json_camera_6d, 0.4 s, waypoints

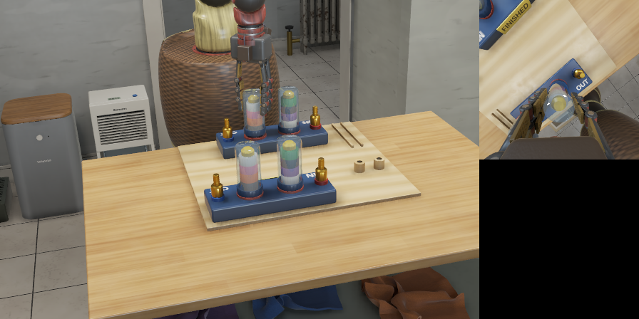R 35 -142 1746, 5 90 43, -90 -15 41, 53. Base. Camera 769, -6 -90 -44
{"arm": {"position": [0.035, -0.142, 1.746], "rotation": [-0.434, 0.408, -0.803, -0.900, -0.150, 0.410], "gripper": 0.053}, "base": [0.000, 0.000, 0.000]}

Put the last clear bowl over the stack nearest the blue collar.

{"arm": {"position": [0.036, -0.140, 1.746], "rotation": [-0.895, 0.231, -0.381, -0.443, -0.365, 0.819], "gripper": 0.050}, "base": [0.000, 0.000, 0.000]}
